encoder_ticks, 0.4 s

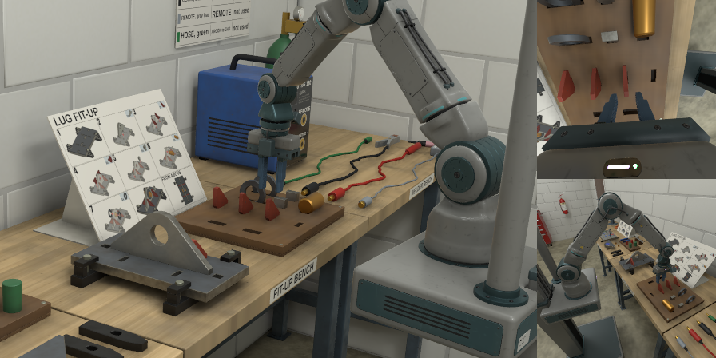R joints 5 37 -8 100 7 44 -115, 575 -94 929, -1 1 -100, -99 -15 1, 32. Torso joints 549. Base. Camera -546 1505 1524, 55 -78 -29, -80 -59 6
2102,2468,1960,3186,2128,2548,742,32,549,0,0,2048

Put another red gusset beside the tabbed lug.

2113,2486,1963,3181,2128,2532,734,32,549,0,0,2048
